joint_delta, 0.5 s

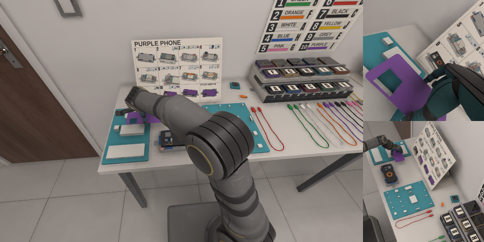R joints -40 21 -5 93 -32 38 56, 510 264 53, 1 0 -100, 100 1 1, 47, tips 13 -2 105, 13 80 106, 5 37 55. Torso joints 385. Base. Head -5 48. Camera 18 153 556, 67 -6 -74, -9 -100 0

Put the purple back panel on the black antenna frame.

R531223465831450431490485t500507501i500493501m500500500 E499500
